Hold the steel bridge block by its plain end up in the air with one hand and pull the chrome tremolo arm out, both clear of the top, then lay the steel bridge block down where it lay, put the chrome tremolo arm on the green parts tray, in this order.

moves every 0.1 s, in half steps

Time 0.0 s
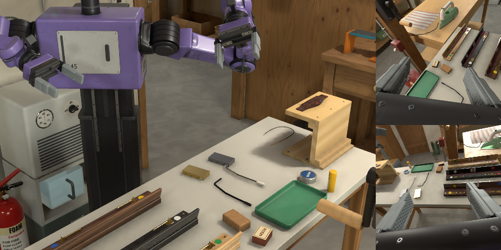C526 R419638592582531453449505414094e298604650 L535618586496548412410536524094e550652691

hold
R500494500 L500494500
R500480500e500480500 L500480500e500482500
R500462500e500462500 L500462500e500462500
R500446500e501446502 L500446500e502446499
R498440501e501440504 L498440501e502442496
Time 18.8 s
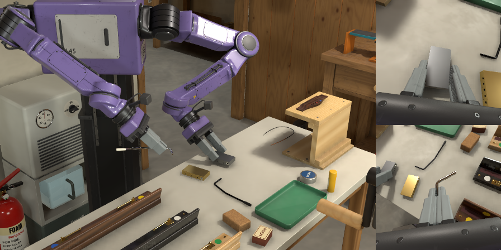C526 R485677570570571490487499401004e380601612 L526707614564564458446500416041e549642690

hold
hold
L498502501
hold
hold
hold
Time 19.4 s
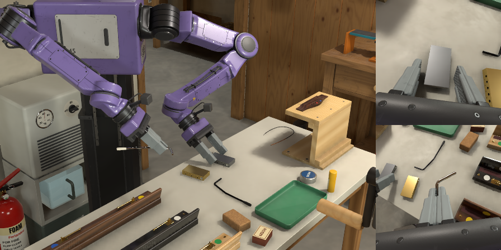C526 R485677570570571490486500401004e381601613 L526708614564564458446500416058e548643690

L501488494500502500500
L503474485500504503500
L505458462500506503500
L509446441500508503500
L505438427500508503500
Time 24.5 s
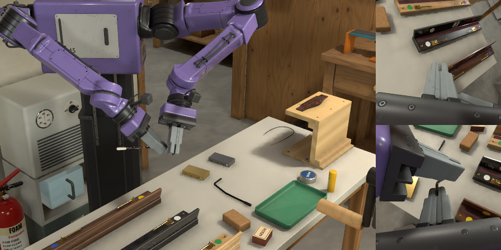C526 R485677570569571490486500401004e381601613 L491674560488570429406469485003e551602654

hold
hold
hold
R491492502
R478474505
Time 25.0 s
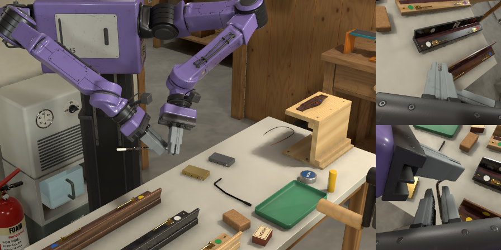C526 R485677570570571490486500401016e380600613 L491674560489570429406469484003e551602654

R461454506500502500506 L507500499
R442438508 L521504494500496500500
R424426511501500502525 L547510482499490498500
R410422513 L580516469499484498500
R410426513502498499513 L607522460500478497500
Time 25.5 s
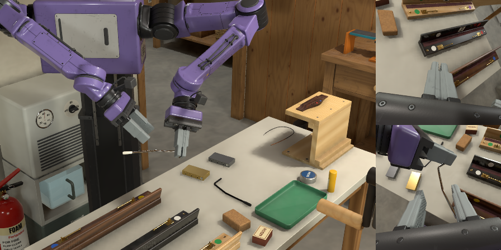C526 R475666572570571489485499401046e369587614 L496675558491570429407469481003e551604655

R420436513e414452518 L625526458502476499500
R441454509e435470514 L633528461500474497500
R464474506501500502500e464484509 L639528465499474498500
L641528473499472498500
L643530479500472497500
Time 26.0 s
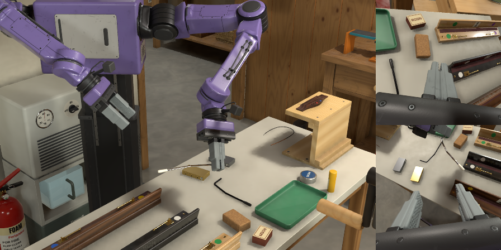C526 R461656574570571489485500401060e357581617 L524681549505570428412470464003e553608658

L644530487500472497500
L643530492500472497500
L642528501500472497500
L640528507500472497500
L641528515500472497500
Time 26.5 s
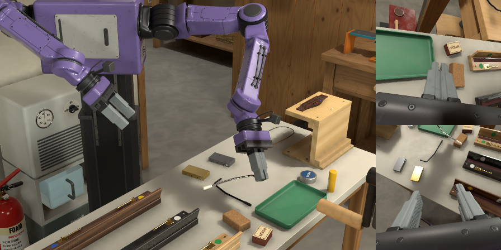C526 R461656574570571490485500401060e357581617 L553688548520570431420472448003e553610659

L641528522500472497500
L639528526500472497500
L635528533499474498500
L618522531499476498500
L592518528499482498500
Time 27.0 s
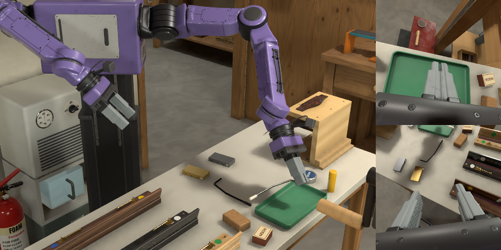C526 R461656574570571490485500401060e357581617 L581694552533569436431472434003e553612659

L559510519500488497500
L532506510
hold
hold
hold
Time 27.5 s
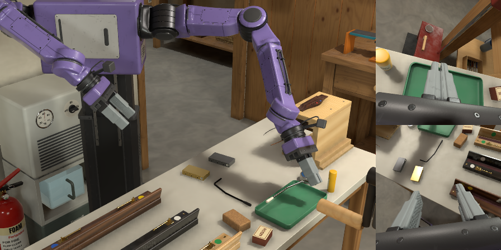C526 R461656574570571490485500401060e357581617 L589695555537569438434473430003e553612658

L499512508
L498528517
L499544524502500499500
L497550525505500496500
L498544523509500492500
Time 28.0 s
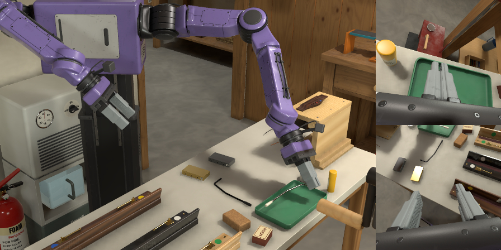C526 R461656574570571490485500401060e357581617 L589701558538569439434474430003e553614658

L497532513512500490500
L498522507514500486500
L497518503516500485500
L498514501516500485500
L499510498516500487511
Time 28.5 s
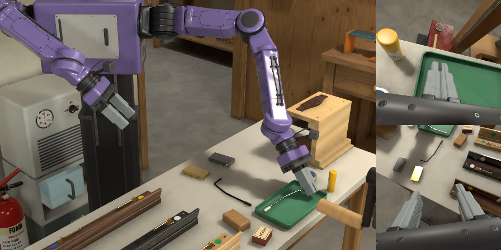C526 R461656574570571490485500401060e357581617 L589706560544571445432487428003e551612652

L500508500
hold
hold
hold
hold
